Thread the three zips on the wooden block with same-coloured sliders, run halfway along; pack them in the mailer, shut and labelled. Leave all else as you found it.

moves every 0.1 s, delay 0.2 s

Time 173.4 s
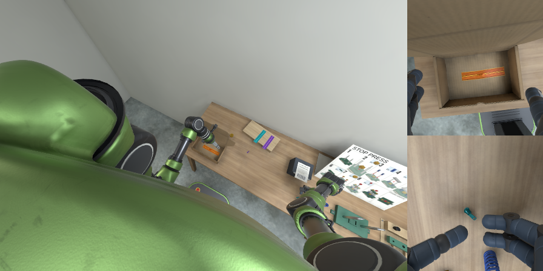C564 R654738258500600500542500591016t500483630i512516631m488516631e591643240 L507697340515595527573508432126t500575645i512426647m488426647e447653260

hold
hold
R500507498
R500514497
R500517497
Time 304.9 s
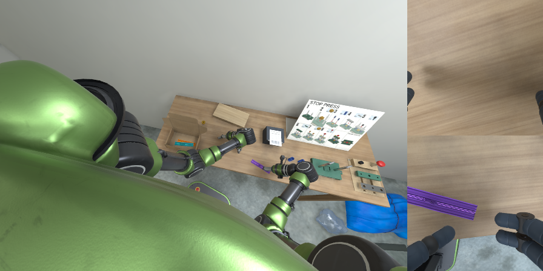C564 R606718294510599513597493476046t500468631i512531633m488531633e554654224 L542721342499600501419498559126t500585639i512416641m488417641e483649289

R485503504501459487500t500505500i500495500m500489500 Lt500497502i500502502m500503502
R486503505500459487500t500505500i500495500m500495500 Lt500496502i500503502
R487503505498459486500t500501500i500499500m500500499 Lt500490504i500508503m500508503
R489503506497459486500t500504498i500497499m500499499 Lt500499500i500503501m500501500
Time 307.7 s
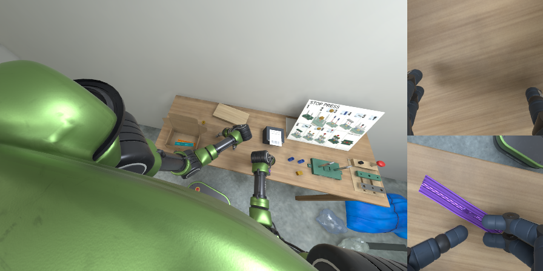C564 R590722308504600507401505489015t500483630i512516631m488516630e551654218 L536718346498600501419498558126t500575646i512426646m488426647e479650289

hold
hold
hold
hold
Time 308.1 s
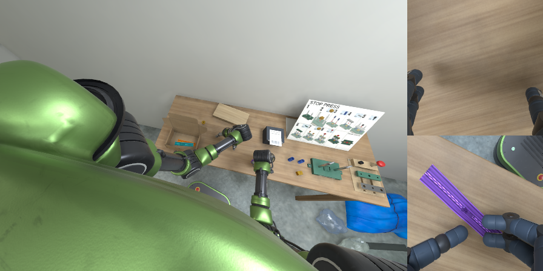C564 R589723308500600500404500471015t500483630i512516631m488516630e551654220 L536718346498600501419498558126t500575646i512426646m488426647e479650289

R501506500
R502513500
R501515500
R500512499
R499508500
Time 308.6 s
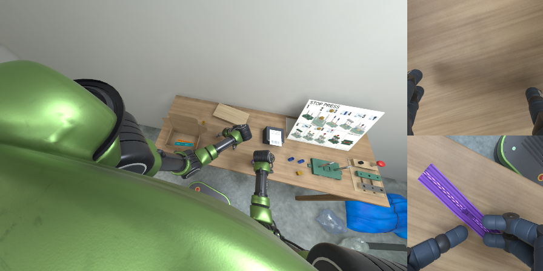C564 R590726308500600500404500471015t500483630i512516631m488516630e551654220 L536718346498600501419498558126t500575646i512426646m488426647e479650289

R499506499
hold
hold
hold
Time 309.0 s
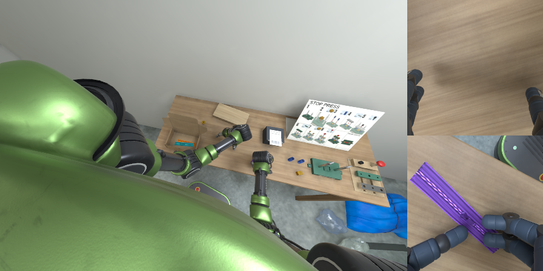C564 R589729308500600500404500471015t500483630i512516631m488516630e551654221 L536718346498600501419498558126t500575646i512426646m488426647e479650289

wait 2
Rt500505500i500496500m500496500
Ri500495500
Rt500505500i500495500m500495500
Rt500505500i500495500m500495500
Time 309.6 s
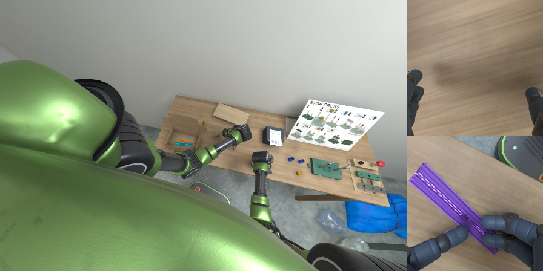C564 R589729308500600500404500471012t500485630i512515631m488514630e551654221 L536718346498600501419498558126t500575646i512426646m488426647e479650289

Rt500505500i500495500m500495500
Rt500505500i500495500m500495500
Rt500505500i500495500m500495500
Rt500505500i500495500m500495500
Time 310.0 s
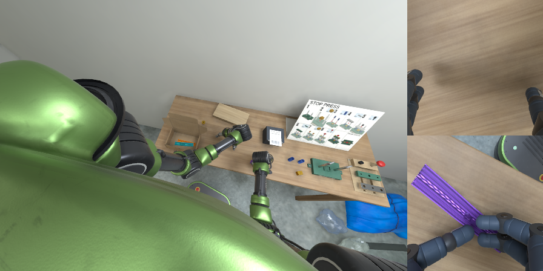C564 R589729308500600500404500471001t500491630i512509631m488509630e551654221 L536718346498600501419498558126t500575646i512426646m488426647e479650289

R500499500t500505500i500495500m500495500
R500497500t500505499i500500499m500495500
R500492500t500503498i500497498m500498499
R499482499t500507495i500493496m500495497
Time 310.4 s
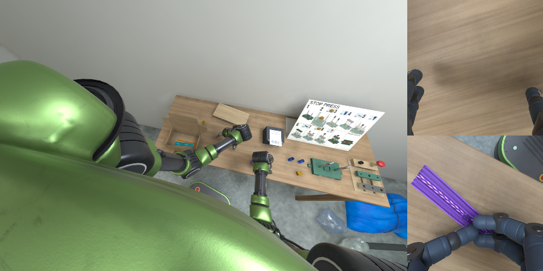C564 R590729308500600500404500471000t500495631i512506632m488504631e551654221 L536718346498600501419498558126t500575646i512426646m488426647e479650289

R499472499t500510492i500490495m500493495
R499465499t500511492m500492495
R499462499i500490494
R499462500
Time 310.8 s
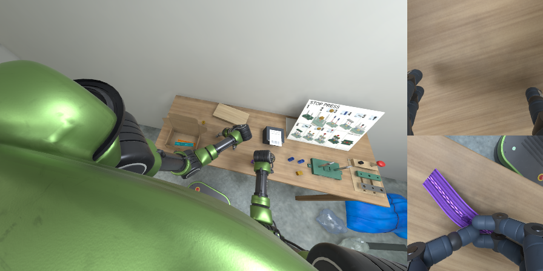C564 R589724308500600500404500471000t500496630i512505631m488503631e551654220 L536718346498600501419498558126t500575646i512426646m488426647e479650289

R500464500
R500474500
hold
hold
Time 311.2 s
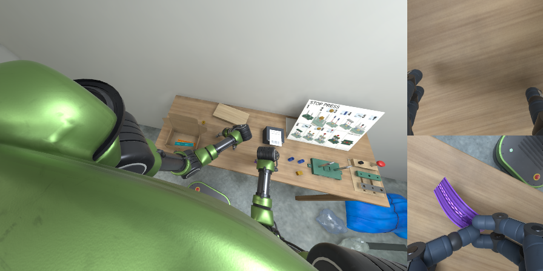C564 R590711308500600501404500471000t500497630i512506632m488502630e551654219 L536718346498600501419498558126t500575646i512426646m488426647e479650289

hold
hold
hold
hold
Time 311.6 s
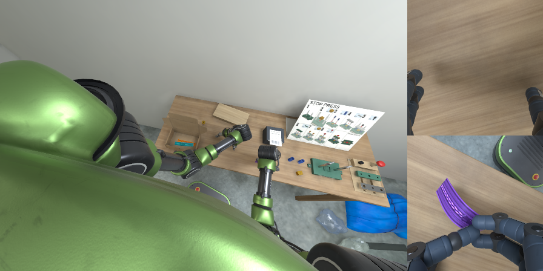C564 R590708308500600500404500471000t500497630i512506632m488502630e551654219 L536718346498600501419498558126t500575646i512426646m488426647e479650289

hold
hold
R499499499
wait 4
Rt500509493m500494496
R499498500502504501500 L499498497503500498500t500491500i500509500m500509500
R499494501505510503500 L498495491508500495500t500488500i500512500m500512500
R499492503508517505500 L496495482514500492500t500489500i500512500
R500493505510522506500 L493499472519500490500t500490499i500511499m500510499
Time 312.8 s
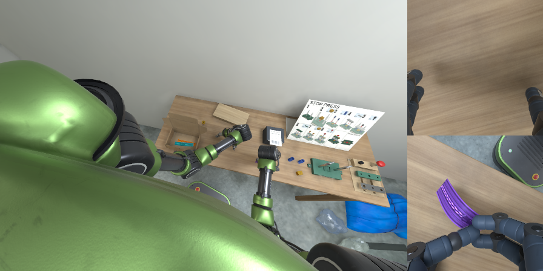C564 R589708308500600501404500472000t500497629i512506632m488502630e551654219 L536718346499600501419498558126t500574646i512427647m488427647e478650289

R500496507510526507500 L492503463523500488500t500489500i500511500m500511500
R500499511510531509500 L492505455527500485500t500489500i500512500m500511500
R500502515509535511500 L493501451528500484500t500488500i500513500m500512500
R500505518508538512500 L495494451527500485500t500489500i500512500m500511500
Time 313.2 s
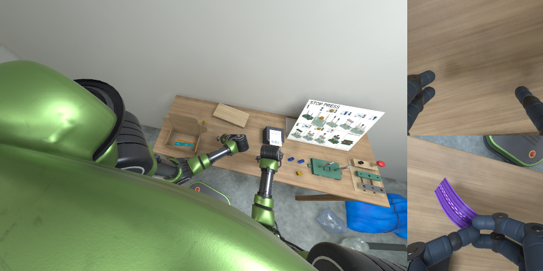C564 R589706310494599512400495494000t500497629i512506632m488502630e551654220 L535717338509597521418495558099t500559646i512443646m488442647e467653279

R500508520506539513500 L499487451524500486500t500489500i500512500m500511500
R500509521505540514500 L502484449522500487500t500489500i500505500m500511500
R500510522504540515500 L502485456517500490500t500496500i500505500m500505500
R498509522503540516500 L501490472511500494500t500495500i500504500m500505500
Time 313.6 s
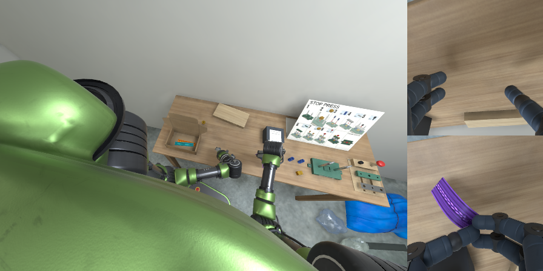C564 R590708316489596525408481534000t500497629i512506632m488502630e553654226 L534716323524583550417491555073t500546646i512457647m488455647e451654273

R497509522501540517500 L500495488504500497500t500496500i500505500
R496508522500539518500 L500499497t500498500i500502500
R495507523499539518500 Lt500494499i500505500m500505500
R493506523498539518500 Lt500500499i500499500m500501500
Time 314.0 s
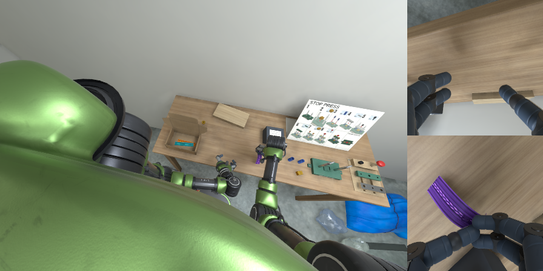C564 R589711324486593535438464570000t500497629i512506632m488502630e557653236 L534712312532572562416490554060t500539646i512462647m488462647e448654274

R492504524497539518500 Lt500501500i500499500
R490502524496538519500 Li500498500m500498500
R488499524495538519500
R486496524494538519500
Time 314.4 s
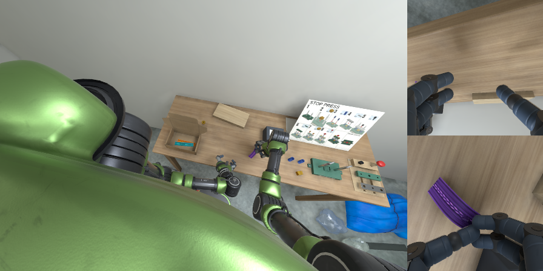C564 R587714332484590540484457589000t500497629i512506632m488502630e561651245 L534712312532572562416491554055t500537645i512464647m488464647e447654274

R483492523493538518500
R481488523493538518500
R478483522491538517500
R475478522490539517500
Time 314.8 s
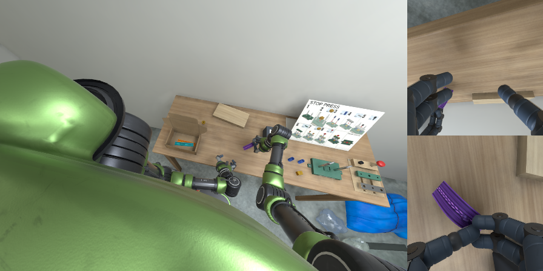C564 R583714340483589542527463589000t500497629i512506632m488502630e565647253 L534712312532572562416491554058t500538646i512463647m488463647e447654274

R472473521488539515500
R469468520487539514500
R468462518485538512500
R466458516484538510500
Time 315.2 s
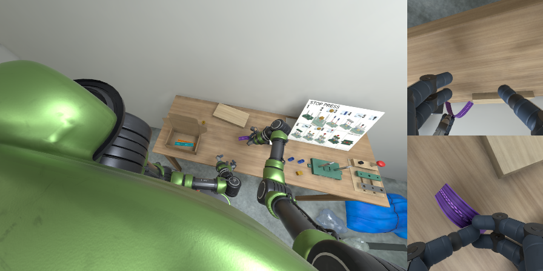C564 R576708347484590540569481570000t500497629i512505632m488502630e565646258 L534712312532572562416491554058t500538646i512463647m488463647e447654274

R466456514482538507500
R467457512481537504500
R472462510481534501500
R478469507482530499500
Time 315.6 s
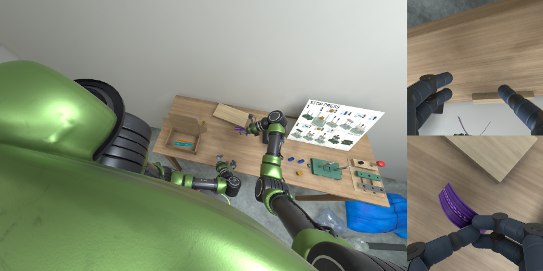C564 R564694354489595528596502529000t500497629i512505632m488502630e563645261 L534712312532572562416491554058t500538646i512463647m488463647e447654274

R484478505484526498500
R489485504485522497500
R493492502489517497500
R497495501493510498500
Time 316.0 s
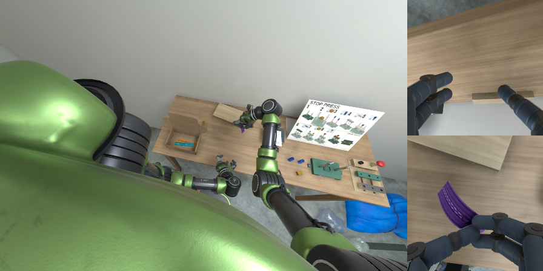C564 R556683357496599510600505492000t500497629i512505632m488502630e560642266 L534712312532572562416491554058t500538646i512463647m488463647e448654274

hold
hold
hold
hold
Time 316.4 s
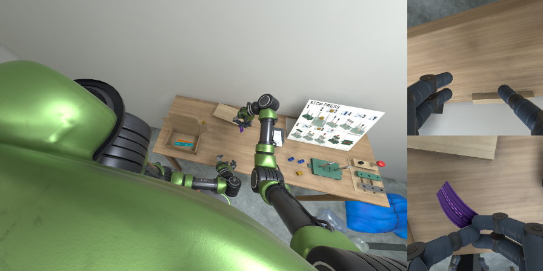C564 R555681358500600500597500477000t500497629i512505632m488502630e559640269 L534712312532572562416491554058t500538646i512463647m488463647e448654274

hold
hold
R501500498
hold
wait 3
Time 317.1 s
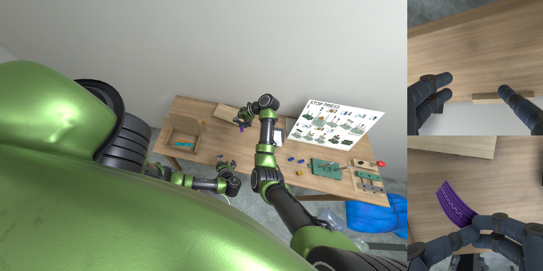C564 R555681358500600500597500476000t500497629i512505632m488502630e559640269 L534712312532572562416491554058t500538646i512463647m488463647e448654274

B497501501
B489505506
B478511512
R496498497500500499500 B467517518
B457522523
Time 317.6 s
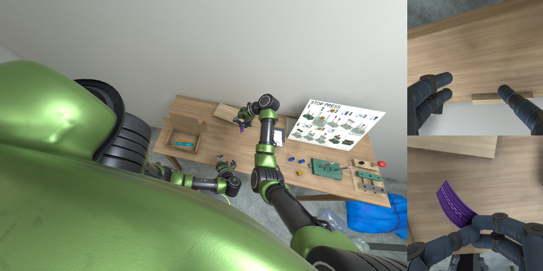C564 R555681357499600500597500477000t500497629i512505632m488502630e557640268 L534712312532572562416491554058t500538646i512463647m488463647e446654272

B449525527
B444527530
B442528531
B442528531
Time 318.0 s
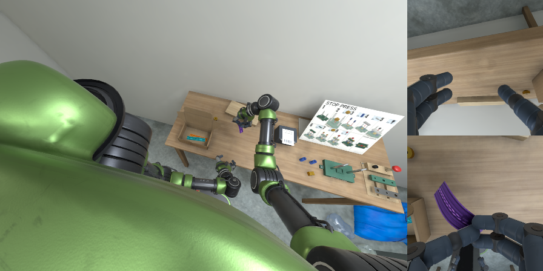C564 R554681357500600500597500477000t500497629i512505632m488502630e558641268 L534712311532572562416491554058t500538646i512463647m488463647e446654273

B446526530
B452523527
B460520522
B469515516
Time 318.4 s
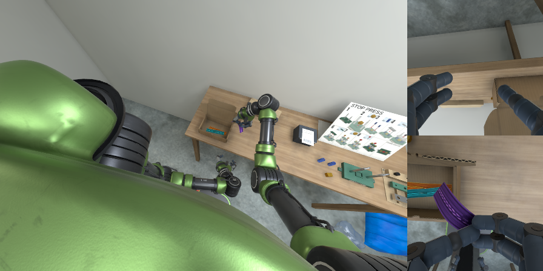C564 R555681358500600500597500476000t500497629i512505632m488502630e560640270 L535712312532572562416491554058t500538646i512463647m488463647e448654274

B480510511
hold
hold
hold
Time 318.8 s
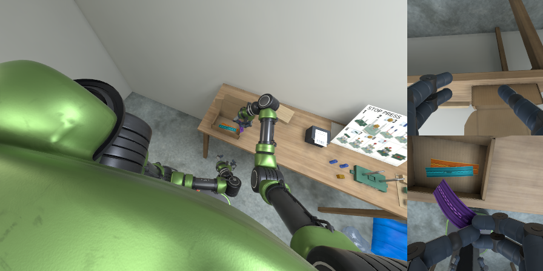C564 R556681358501600500597499476000t500497629i512505632m488502630e561640271 L536712313532572562416491554058t500538646i512463647m488463647e450654275

hold
hold
hold
hold
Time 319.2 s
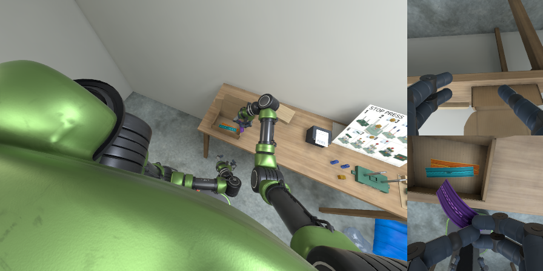C564 R555681357500600499597500476000t500497629i512505632m488502630e558640269 L534712312532572562416491554058t500538646i512463647m488463647e447654273

hold
L501500500
hold
hold
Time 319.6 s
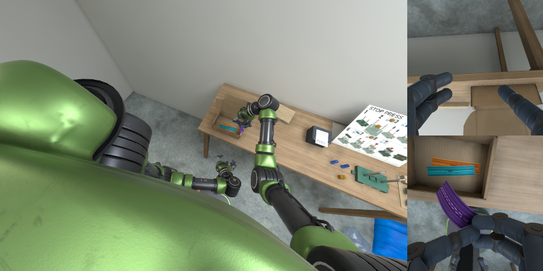C564 R555681358500600500597500477000t500497629i512505632m488502630e559640270 L535712312532572562416491554058t500538646i512463647m488463647e448654274

hold
hold
R494503513506496497500
R489509529513493493500
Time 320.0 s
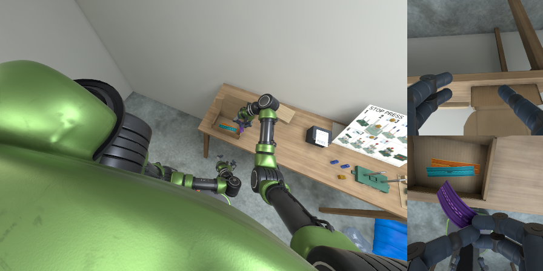C564 R555681357500600500597500476000t500497629i512505632m488502630e559640269 L534712312532572562416491554058t500538646i512463647m488463647e447654274

R483517544518490490500
R481523548519490489500
R484527540516491490500
R489527527512493492500
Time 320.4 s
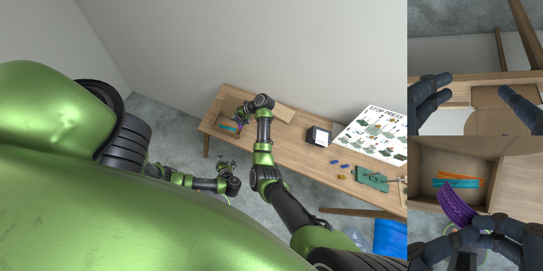C564 R552684366506599511598496482000t500497629i512505632m488502630e557639271 L534712312532572562416491554058t500538646i512463647m488463647e447654274

R494520513508496495500
hold
hold
R500500499
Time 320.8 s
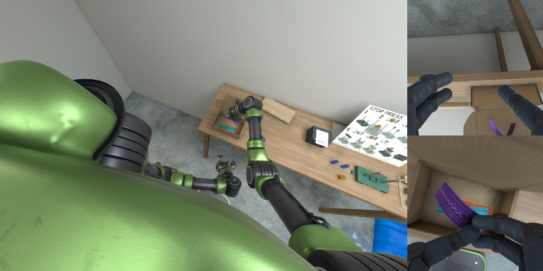C564 R548692377514596526599488490000t500497629i512505632m488502630e554637274 L535712312532572562416491554058t500538646i512463647m488463647e448654273

hold
hold
hold
hold
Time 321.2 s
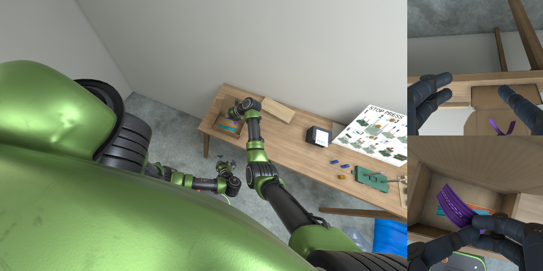C564 R548693378514595528599488490000t500497629i512505632m488502630e554638274 L534712312532572562416491554058t500538646i512463647m488463647e448654274

hold
R500518500
R500537500500501500500
R500551500
R500554500
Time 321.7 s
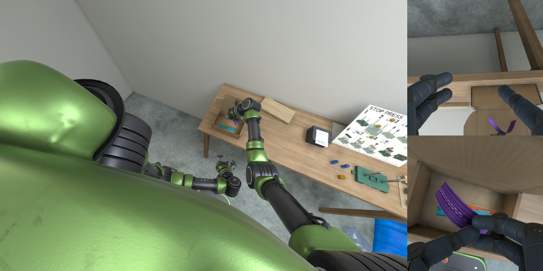C564 R548696378514595528599488490000t500497629i512505632m488502630e554638274 L534712312532572562416491554058t500538646i512463647m488463647e448654274

R500553499
R500550499
R500540498
R500529498
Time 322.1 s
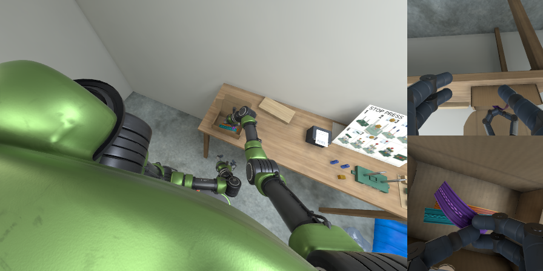C564 R548715378514595527599488489000t500497629i512505632m488502630e554635277 L534712312532572562416491554058t500538646i512463647m488463647e448654274

R500517498
R500507499
hold
hold
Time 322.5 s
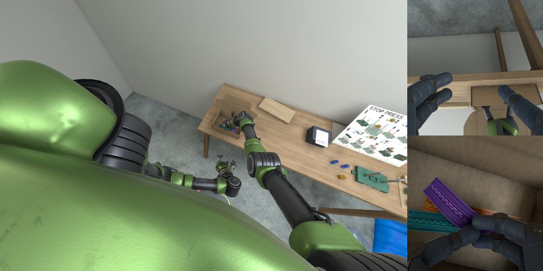C564 R548724378515595527599488489000t500497629i512505632m488502630e554630283 L534712312532572562416491554058t500538646i512463647m488463647e448654274

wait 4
R499498499
hold
hold
hold
Rt500510493i500491494
Rt500504496i500495496m500499498
Rt500494499i500504498m500507500
Rt500487500i500510499m500513501
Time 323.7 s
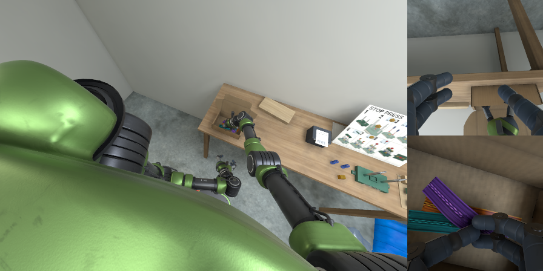C564 R548725378514595528599488489000t500497629i512505632m488502630e554630284 L534712312532572562416491554058t500538646i512463647m488463647e448654274

Rt500486501i500511500m500512501
Rt500490501m500509501
hold
Rt500499500i500501500
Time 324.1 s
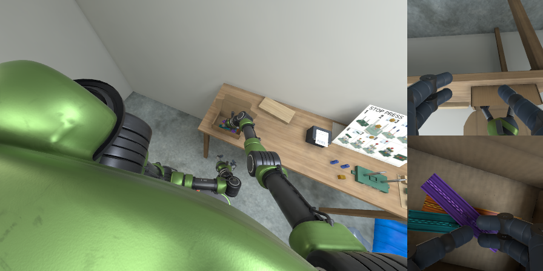C564 R548725378514595528599488489008t500487629i512512630m488512630e554630284 L534712312532572562416491554058t500538646i512463647m488463647e448654274

hold
R500498498
R500496498
R500492499
R500487499
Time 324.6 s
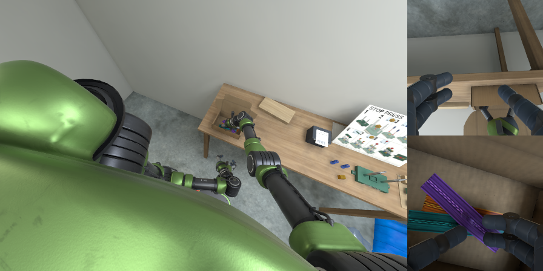C564 R548724378514595528599488489016t500483629i512516631m488516631e554630284 L534712312532572562416491554058t500538646i512463647m488463647e448654274

R500476499
R500465498
R500457498
R500454498
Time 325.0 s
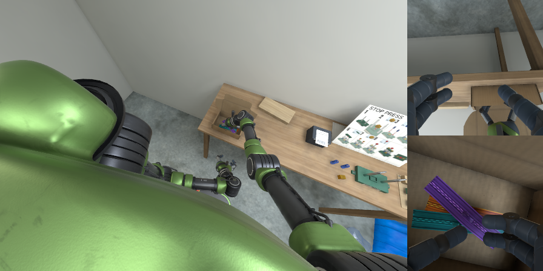C564 R548721378514595528599488489016t500483629i512516631m488516631e554632281 L534712312532572562416491554058t500538646i512463647m488463647e448654274

R500453499
R500456499
R500468499
hold
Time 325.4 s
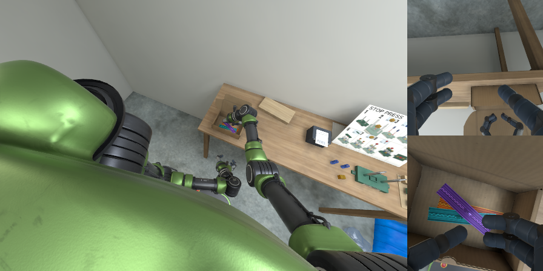C564 R548708378514595528599488489016t500483629i512516631m488516631e554637275 L534712312532572562416491554058t500538646i512463647m488463647e448654274

hold
hold
hold
Rt500498502i500502502m500502502
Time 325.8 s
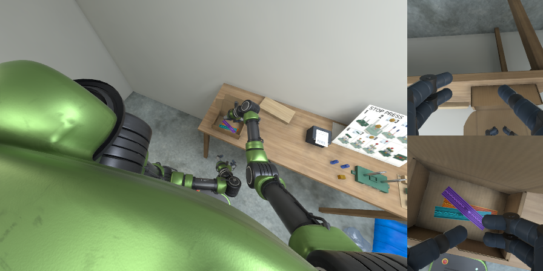C564 R548698378514595528599488489016t500483629i512516631m488516631e554637274 L534712312532572562416491554058t500538646i512463647m488463647e448654274

Rt500486512i500514511m500514511
Rt500464519i500535518m500535518
Rt500451514i500548514m500548514
Rt500457506i500544506m500544506
Rt500474499
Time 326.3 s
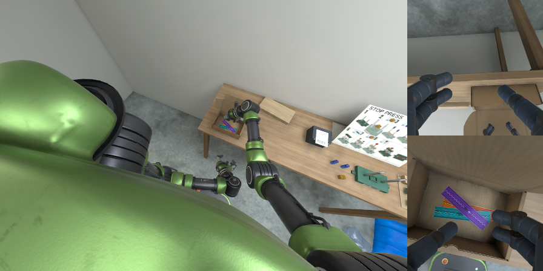C564 R548698378514595528599488489042t500470641i512529641m488528641e554637274 L534712312532572562416491554058t500538646i512463647m488463647e448654274

Rt500488498i500513498m500514498
hold
Rt500498499
Rt500507499i500493499m500492499 L500497502500498497500
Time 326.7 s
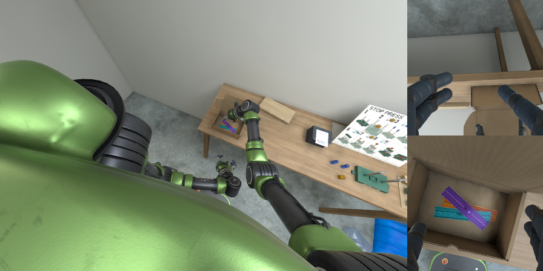C564 R548698378514595528599488489126t500426646i512572647m488573647e554637274 L534712312532572562416491554058t500538646i512463647m488463647e448654274

Rt500511500i500489500m500488500 L499493507499493492500
R501498498t500511500i500489500 L499489514497489487500
R502495495501499500500t500511499i500490499m500489499 L498488522495486483500
R504493493502498500500t500511499i500490499m500489499 L498487531493483480500
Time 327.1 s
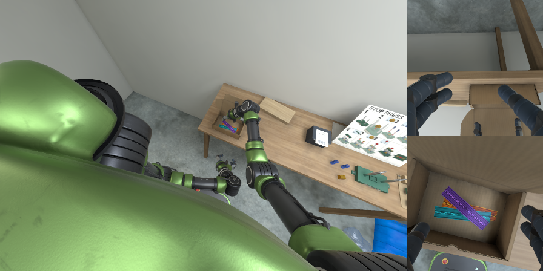C564 R548698378514595528599488489118t500431646i512567647m488567647e554637274 L534711313533571562415494552058t500538646i512463647m488463647e447654274

R505492491503497500500t500511500i500490500m500489500 L496486540491480476500
R509491491503496500500t500512500i500488500m500488500 L495484548489478473500
R516491490503496500500t500513500i500488500m500487500 L492483554487477471500
R522491489503495500500t500512500i500488500m500488500 L490481558486477471500
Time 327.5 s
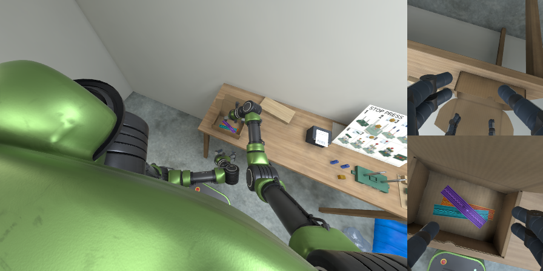C564 R550696376514594530599488491090t500446645i512553647m488553646e554639272 L534706324537568563407521531058t500538646i512463647m488463647e445654272

R526491488504495500500t500501500i500499500m500499500 L488480559485477471500
R528491487504494500500t500505500i500496500m500496500 L486478559484477472500
R529492488504494500500i500497500m500497500 L483477558483478472500
R530491489504494500500i500495500m500495500 L481475558482478473500
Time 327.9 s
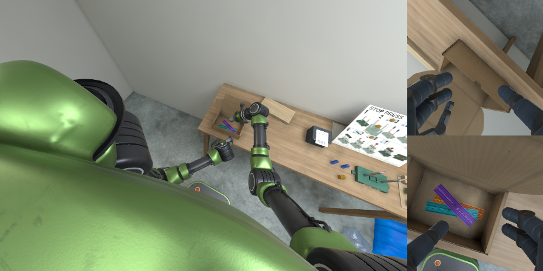C564 R557693373512593535599489496069t500456646i512543647m488542647e557642267 L531701344543566562416554501058t500538646i512463647m488463647e445654269

R530491489504494501500t500503500i500495500m500496500 L479475557482479474500
R530490491504492501500t500507500i500495500m500495500 L478473556481480475500
R529487494505491502500t500502500i500498500m500498500 L476473554481480475500
R528486497506489502500t500507499i500495499m500495499 L476471554479480476500
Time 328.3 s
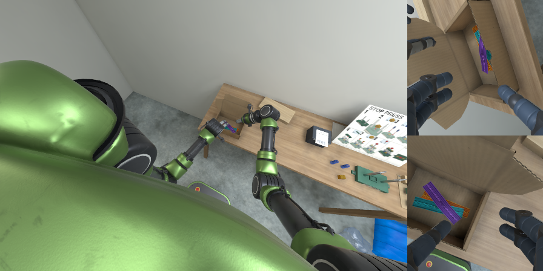C564 R567690369508591540599489503061t500461646i512539647m488538647e560643264 L525693364548565560440574468058t500538646i512463647m488463647e451654270

R527484499506489503500t500498500i500501500m500501500 L476471554478480476500
R523484502506489502500i500501500m500501500 L478471554476480476500
R516485506506489502500 L482474553474480477500
R510486510506489502500i500501500 L489479550473480478500
